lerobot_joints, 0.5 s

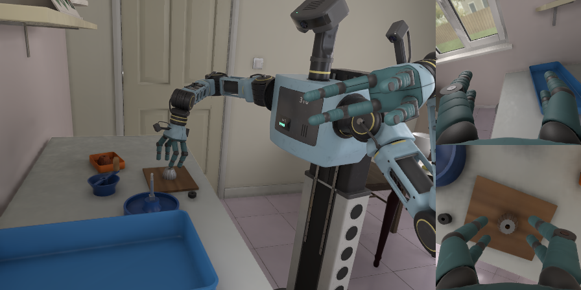R joints 74 81 -81 128 76 -75 125, 417 -283 75, 22 6 -97, 25 -97 0, 64, tips 19 -40 131, 19 40 131, -19 40 131, -19 -40 131. L joints 9 52 56 134 -111 88 -95, 414 438 424, 97 0 -22, -6 -96 -26, 112, tips 19 66 131, 19 -66 131, -19 -66 131, -19 66 131. Torso joints 699. Base. Camera 757 735 495, -44 -84 -31, -89 44 7
{"right_j1.pos": 74.4, "right_j2.pos": 80.6, "right_j3.pos": -81.1, "right_j4.pos": 128.4, "right_j5.pos": 76.2, "right_j6.pos": -75.3, "right_j7.pos": 124.5, "right_grip.pos": 57, "right_thumb_x.pos": 18.5, "right_thumb_y.pos": -40.1, "right_thumb_z.pos": 130.7, "right_index_x.pos": 18.6, "right_index_y.pos": 39.7, "right_index_z.pos": 130.9, "right_middle_x.pos": -18.6, "right_middle_y.pos": 39.9, "right_middle_z.pos": 130.9, "right_ring_x.pos": -18.6, "right_ring_y.pos": -39.7, "right_ring_z.pos": 131.3, "left_j1.pos": 9.0, "left_j2.pos": 52.2, "left_j3.pos": 56.3, "left_j4.pos": 134.1, "left_j5.pos": -110.7, "left_j6.pos": 87.9, "left_j7.pos": -94.8, "left_grip.pos": 100, "left_thumb_x.pos": 18.6, "left_thumb_y.pos": 66.1, "left_thumb_z.pos": 131.0, "left_index_x.pos": 18.6, "left_index_y.pos": -66.1, "left_index_z.pos": 131.0, "left_middle_x.pos": -18.6, "left_middle_y.pos": -66.1, "left_middle_z.pos": 131.0, "left_ring_x.pos": -18.6, "left_ring_y.pos": 66.2, "left_ring_z.pos": 131.0, "t1.pos": 698.8, "forward.pos": 0.0, "left.pos": 0.0, "turn_left.pos": 0.0}

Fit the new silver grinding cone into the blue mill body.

{"right_j1.pos": 74.4, "right_j2.pos": 79.1, "right_j3.pos": -82.2, "right_j4.pos": 126.8, "right_j5.pos": 76.7, "right_j6.pos": -76.0, "right_j7.pos": 124.0, "right_grip.pos": 56, "right_thumb_x.pos": 18.5, "right_thumb_y.pos": -38.8, "right_thumb_z.pos": 130.7, "right_index_x.pos": 18.6, "right_index_y.pos": 37.4, "right_index_z.pos": 130.9, "right_middle_x.pos": -18.6, "right_middle_y.pos": 37.5, "right_middle_z.pos": 131.0, "right_ring_x.pos": -18.6, "right_ring_y.pos": -37.9, "right_ring_z.pos": 131.3, "left_j1.pos": 9.0, "left_j2.pos": 52.2, "left_j3.pos": 56.3, "left_j4.pos": 134.1, "left_j5.pos": -110.7, "left_j6.pos": 87.9, "left_j7.pos": -94.8, "left_grip.pos": 100, "left_thumb_x.pos": 18.6, "left_thumb_y.pos": 66.1, "left_thumb_z.pos": 131.0, "left_index_x.pos": 18.6, "left_index_y.pos": -66.2, "left_index_z.pos": 131.0, "left_middle_x.pos": -18.6, "left_middle_y.pos": -66.2, "left_middle_z.pos": 131.0, "left_ring_x.pos": -18.6, "left_ring_y.pos": 66.2, "left_ring_z.pos": 131.0, "t1.pos": 698.7, "forward.pos": 0.0, "left.pos": 0.0, "turn_left.pos": 0.0}
